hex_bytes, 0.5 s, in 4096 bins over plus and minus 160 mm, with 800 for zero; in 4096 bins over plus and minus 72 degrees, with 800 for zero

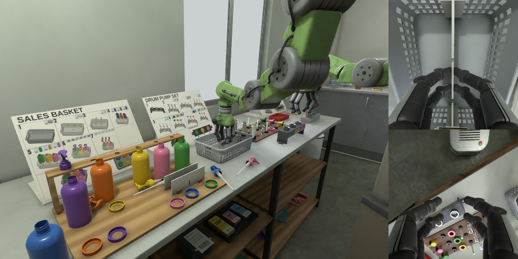R 536 237 1030, 0 100 0, -97 0 -23, 41, tips 18 -29 147, 18 28 147, -18 28 147, -18 -28 147. L 149 385 977, 1 100 -1, -68 1 73, 0, tips 19 5 146, 18 -7 146, -18 -7 146, -18 6 146. Base. Camera 1276, 0 31 95, 100 0 0

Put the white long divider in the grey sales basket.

800800800800800800AC1800800800800800800800800800800800800800800800800800800EFE80195788B8006148FC8006158FC8009EE8F0800800800
